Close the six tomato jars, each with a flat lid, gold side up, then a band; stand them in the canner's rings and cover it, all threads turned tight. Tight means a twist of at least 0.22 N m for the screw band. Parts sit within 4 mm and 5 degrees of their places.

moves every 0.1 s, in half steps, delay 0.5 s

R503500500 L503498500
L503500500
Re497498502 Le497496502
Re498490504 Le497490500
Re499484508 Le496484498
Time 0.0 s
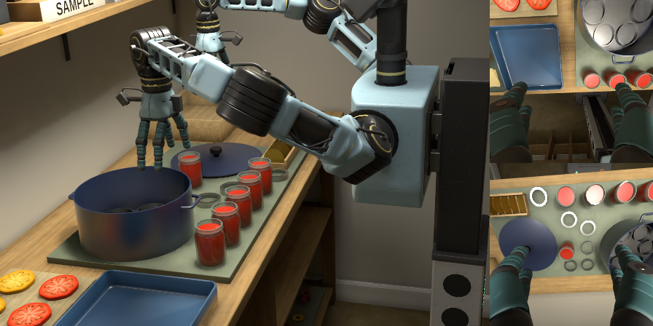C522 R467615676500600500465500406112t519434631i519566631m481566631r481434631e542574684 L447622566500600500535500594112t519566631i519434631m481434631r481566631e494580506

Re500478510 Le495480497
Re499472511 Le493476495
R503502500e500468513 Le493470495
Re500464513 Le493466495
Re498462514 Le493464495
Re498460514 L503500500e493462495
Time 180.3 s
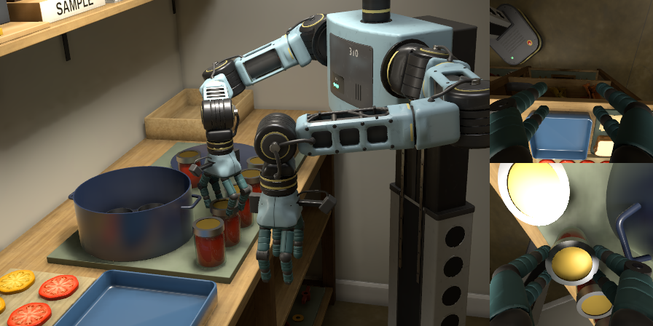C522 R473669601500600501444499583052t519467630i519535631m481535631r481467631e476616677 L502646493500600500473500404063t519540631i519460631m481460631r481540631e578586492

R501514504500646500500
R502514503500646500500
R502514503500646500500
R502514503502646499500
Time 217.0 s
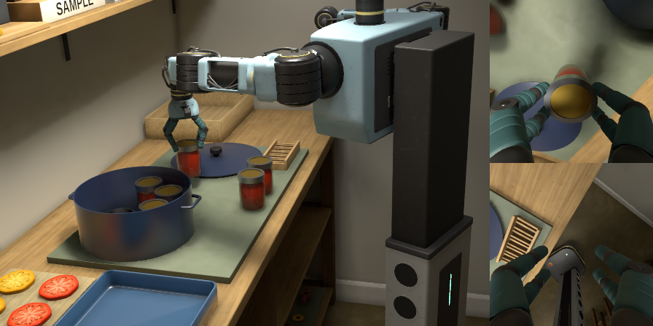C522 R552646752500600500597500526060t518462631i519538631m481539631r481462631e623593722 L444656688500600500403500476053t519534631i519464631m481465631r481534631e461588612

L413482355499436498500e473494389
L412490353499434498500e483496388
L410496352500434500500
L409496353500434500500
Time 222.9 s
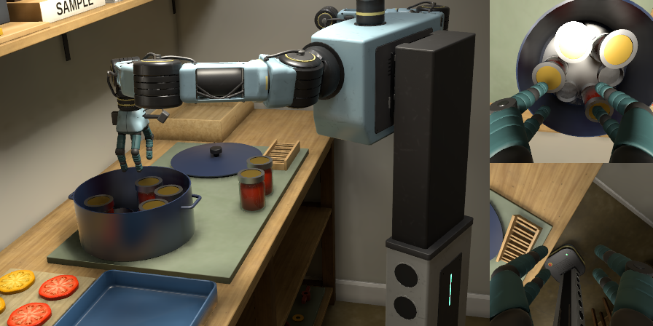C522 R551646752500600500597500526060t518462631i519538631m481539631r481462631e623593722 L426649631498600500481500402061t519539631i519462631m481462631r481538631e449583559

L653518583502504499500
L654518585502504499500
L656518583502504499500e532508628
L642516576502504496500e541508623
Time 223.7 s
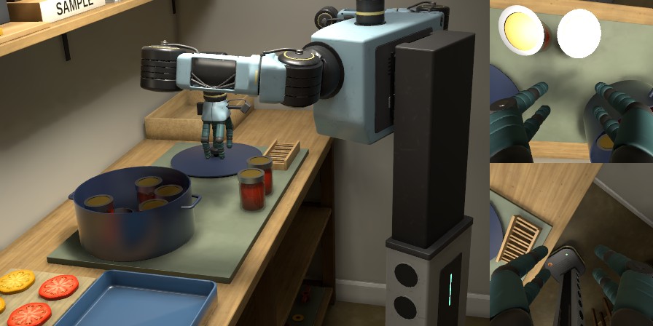C522 R552646752500600500597500526060t518462631i519538631m481539631r481462631e623593722 L475655659498600499477499403061t519539631i519462631m481462631r481538631e451583592

hold
hold
hold
hold
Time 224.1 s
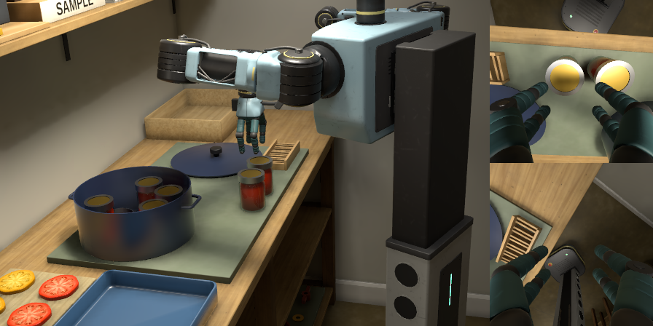C522 R552646752500600500597500526060t518462631i519538631m481539631r481462631e623593722 L494657669499600499475499403061t519539631i519462631m481462631r481538631e457584606

hold
hold
L498500497
hold
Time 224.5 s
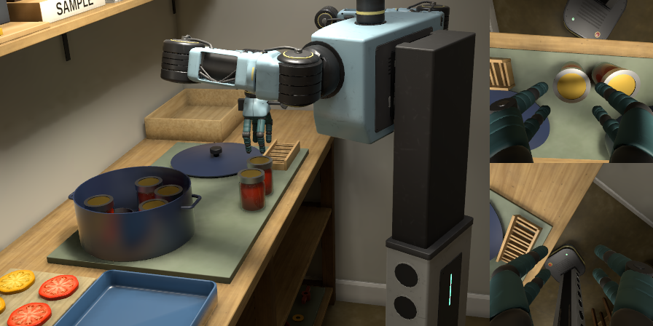C522 R552646752500600500597500526060t518462631i519538631m481539631r481462631e623593722 L495657670500600500475500403061t519539631i519462631m481462631r481538631e457584606

hold
hold
hold
L501532494t500504500i500496500m500496500r500504500
L501562494
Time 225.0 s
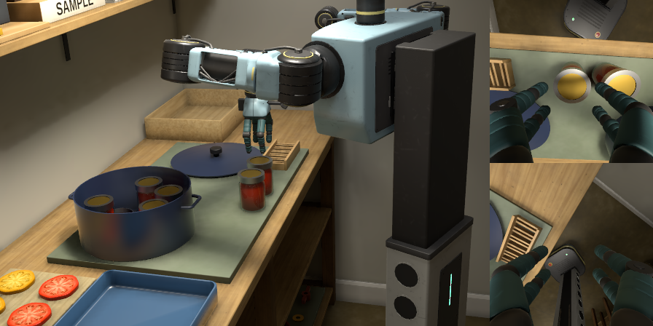C522 R552646752500600500597500526060t518462631i519538631m481539631r481462631e623593722 L495657670500600500475500403061t519539631i519462631m481462631r481538631e457584606

L501574494r500503500
L499562496501500502500
L499540496
hold
L502506496
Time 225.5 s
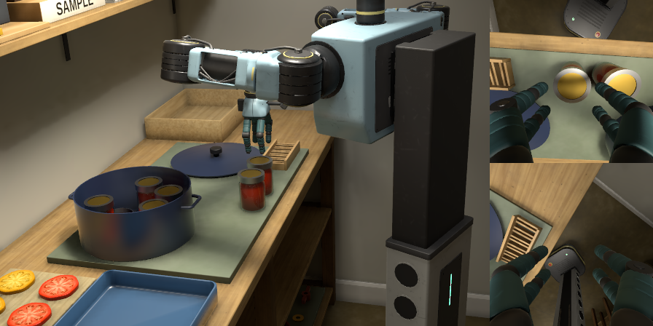C522 R552646752500600500597500526060t518462631i519538631m481539631r481462631e623593722 L495660670500600500475500403063t519540631i519460631m481461631r481540631e457586606

hold
hold
hold
Lt500487500i500512500m500512500r500488500
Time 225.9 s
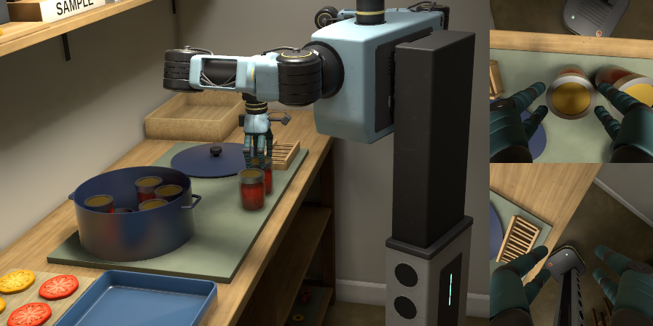C522 R552646752500600500597500526060t518462631i519538631m481539631r481462631e623593722 L495669670500600500475500403068t519542631i519458631m481458631r481542631e457591607

hold
Lt500488500i500512500m500512500r500488500
Lt499497500i500507499m500507499r500493499
Lt499486497i500524495m500524495r500477495
Lt499476493i500539487m500539487r500463487
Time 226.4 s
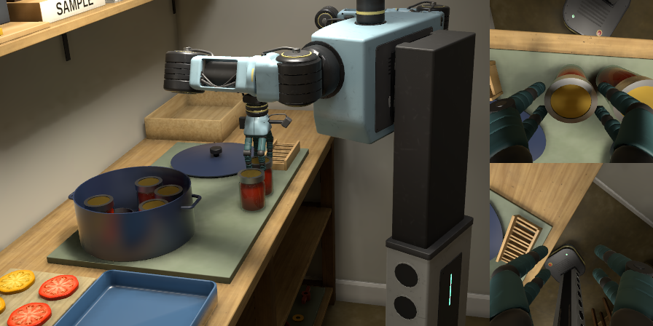C522 R552646752500600500597500526060t518462631i519538631m481539631r481462631e623593722 L495670670499600500475500403065t519541631i519459631m481459631r481540631e457591607

Lt500473492i500542485m500542485r500459485
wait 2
Lt499475493
L500480497
Re498500501 L500448497e498470497
L496408495e495454491
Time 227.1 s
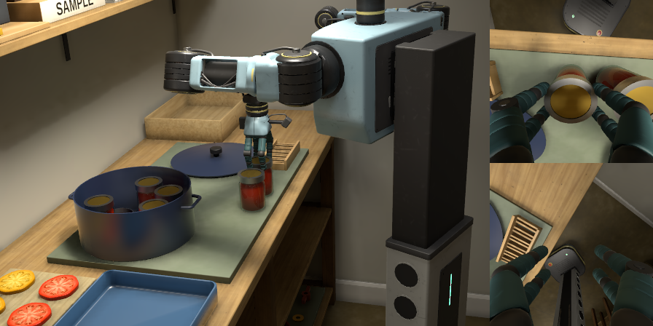C522 R552646752500600500597500526060t518462631i519538631m481539631r481462631e623593722 L495670670499600500475500403053t519533630i519464631m481464631r481534631e457591607

Re496504501 L489370493e494438482
L470356485500502500500e487436464
L440360473500504500500e481440444
L406386459e473454421
L378416449500506500500e471472408
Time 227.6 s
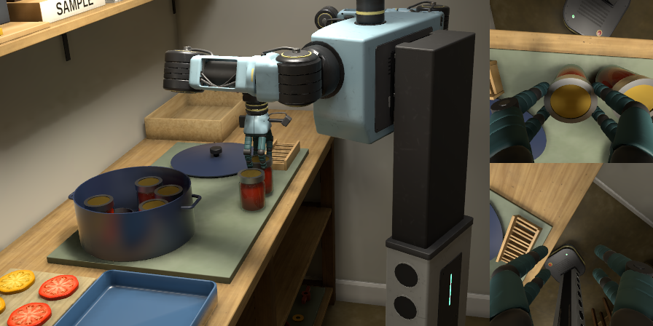C522 R552646752500600500597500526060t518462631i519538631m481539631r481462631e623593722 L495664670499600500475500403053t519533630i519464631m481464631r481534631e457587606

L360444443499506498500e473488404
L349466438498506501500e477502406
L348482437498506501500e483508414
L347490435498506501500e488510423
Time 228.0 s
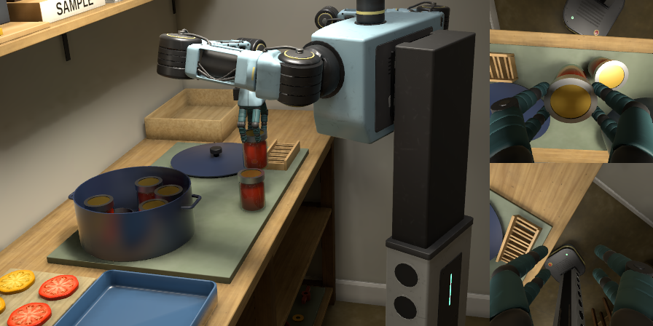C522 R552646752500600500597500526060t518462631i519538631m481539631r481462631e623593722 L489644668499600501474500403053t519533630i519464631m481464631r481534631e454578598

L347496435498508501500e492512432
L344496435e495512445
L344498435498506501500e498510456
L344498435500506503500e498512471
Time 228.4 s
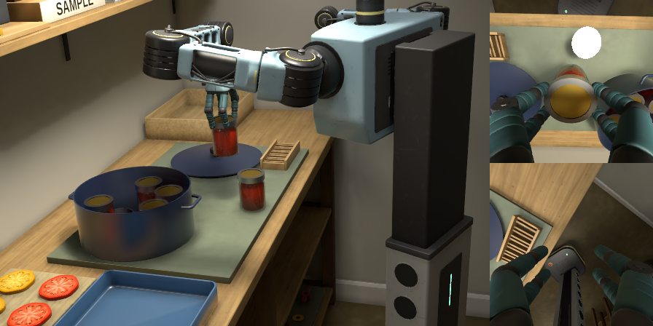C522 R551646752500600500597500526060t518462631i519538631m481539631r481462631e623593722 L467636659500600501471501404053t519533630i519464631m481464631r481534631e449577582

L347498435500508503500e499510480
L347498435e499508496
L360496440500506503500e497506512
L382496448e500506516
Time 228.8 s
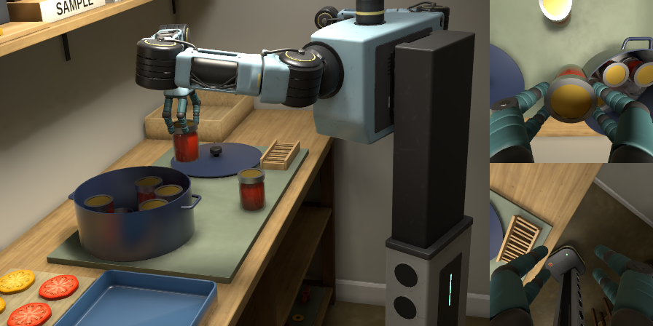C522 R552646752500600500597500526060t518462631i519538631m481539631r481462631e623593722 L439635648500600500467500406053t519533630i519464631m481464631r481534631e448579572

L417498463500504503500e499502521
L454498478e498504517
Le499502511
L496496495
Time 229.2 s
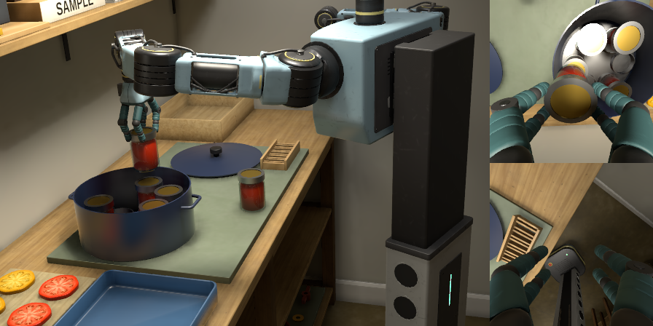C522 R551646752500600500597500526060t518462631i519538631m481539631r481462631e623593722 L417635640500600500463500407053t519533630i519464631m481464631r481534631e448580570

hold
hold
hold
hold
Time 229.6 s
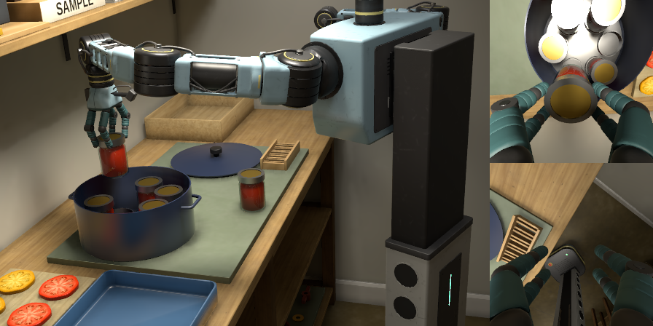C522 R551646752500600500597500526060t518462631i519538631m481539631r481462631e623593722 L403635635500600500462500408053t519533630i519464631m481464631r481534631e448581572

hold
hold
hold
L504526499
L506558498503500500500
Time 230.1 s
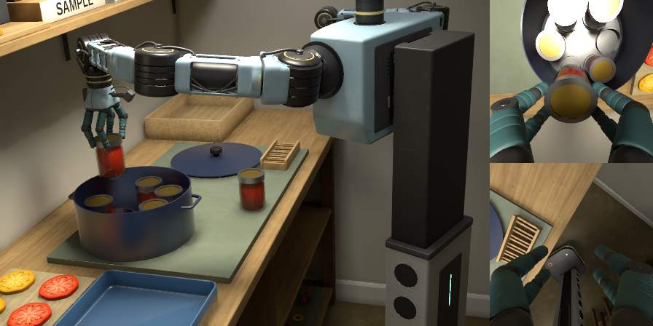C522 R551646752500600500597500526060t518462631i519538631m481539631r481462631e623593722 L403635635499600500462500408053t519533630i519464631m481464631r481534631e448581572

L506596498
L503614498
L503616498e497542512
L503606498e498538520
L503582498e499528518
L503558498
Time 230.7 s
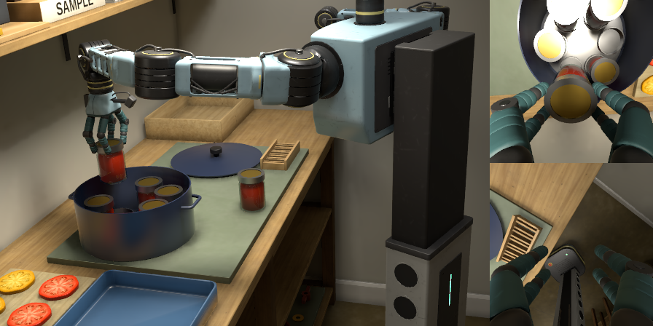C522 R551646752500600500597500526060t518462631i519538631m481539631r481462631e623593722 L403643635499600501462500408053t519533630i519464631m481464631r481534631e448584571

L504538499
L503528498
L503518498
hold
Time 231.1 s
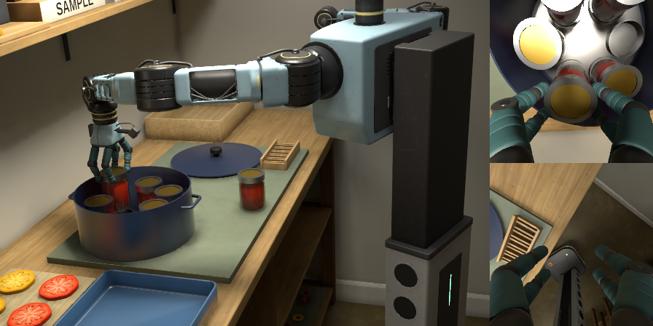C522 R551646752500600500597500526060t518462631i519538631m481539631r481462631e623593722 L403662635500600501462501408053t519533630i519464631m481464631r481534631e448591573

hold
hold
L503498498t499487498i500522496m500522496r500479496
Lt500501500i500499500m500501500r500499500
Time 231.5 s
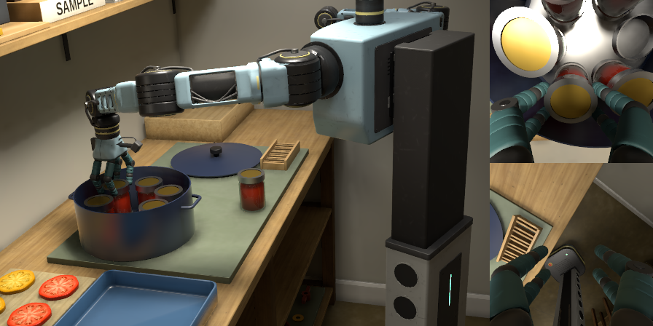C522 R551646752500600500597500526060t518462631i519538631m481539631r481462631e623593722 L403668635499600501462501408053t519533630i519464631m481464631r481534631e448593574

Lt500502500i500498500m500498500r500502500
Lt500503500i500497500m500497500r500503500
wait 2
L500482497m500499500r500501500
L500450497
L504410499
L514376502m500501500
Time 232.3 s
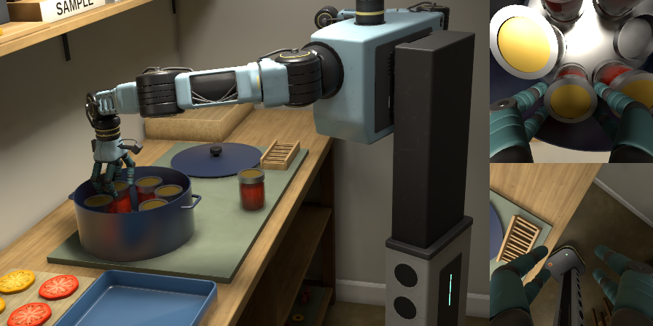C522 R552646752500600500597500526060t518462631i519538631m481539631r481462631e623593722 L403668635499600501461501408060t519537630i519461631m481461631r481538631e448593574

L542374505t500501500i500501500
L581400509e502458468
L619442515499500498500e504466466
L646484520t499501501
